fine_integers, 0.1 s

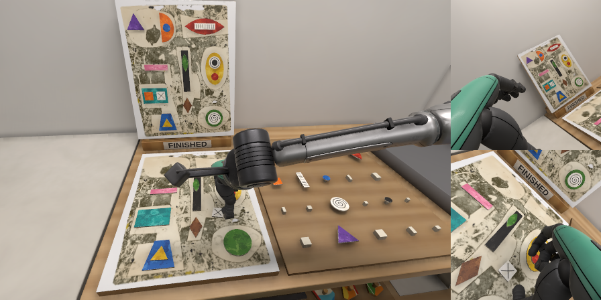R 476 -65 58, -1 0 -100, 100 9 -1, 29, tips 16 15 111, 16 74 107, 6 44 74, -10 40 66, -21 39 60. L 355 362 303, 49 -45 -75, -72 26 -64, 96, tips 15 12 123, 21 -106 124, 4 -106 125, -13 -107 122, -28 -104 102. Base. Head -9 26. Camera 166 -14 423, 80 -14 -58, -15 -99 3
47600,-6466,5832,-21176,-23091,35,2912,1648,1453,11056,1644,7360,10744,614,4370,7447,-982,4037,6610,-2142,3938,6002,35528,36232,30337,-14846,23395,-10197,9600,1510,1200,12309,2106,-10567,12423,401,-10621,12529,-1251,-10690,12154,-2811,-10440,10220,0,0,0,-1557,4538

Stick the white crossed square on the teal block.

47661,-6161,5299,-21773,-22528,34,2396,1548,1853,10856,1620,7259,10713,576,4337,7508,-1000,4042,6571,-2119,3949,6003,35530,36247,30343,-14844,23395,-10201,9600,1510,1199,12309,2106,-10566,12423,401,-10621,12530,-1251,-10689,12154,-2811,-10439,10220,5,4,1,-1555,4541
